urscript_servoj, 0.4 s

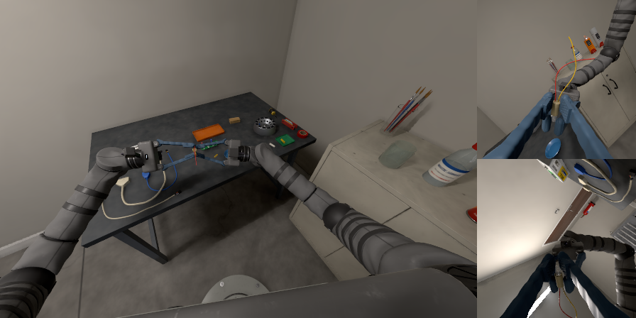R joints 34 20 -43 87 144 -55 68, 543 90 212, 6 99 15, -72 15 -68, 7. L joints 25 40 -22 102 -73 70 -134, 511 97 247, 10 -100 1, -71 -7 -70, 12. Camera 99 -10 626, 68 -8 -73, -12 -99 0
servoj([0.6009, 0.3539, -0.7429, 1.5157, 2.5128, -0.9605, 1.1802]) # right
rq_move(241) # right
servoj([0.4280, 0.6965, -0.3911, 1.7803, -1.2672, 1.2283, -2.3365]) # left
rq_move(230) # left

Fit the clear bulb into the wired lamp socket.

servoj([0.6031, 0.3471, -0.7413, 1.5078, 2.5207, -0.9722, 1.1756]) # right
rq_move(220) # right
servoj([0.4243, 0.7020, -0.3879, 1.7869, -1.2734, 1.2173, -2.3285]) # left
rq_move(254) # left
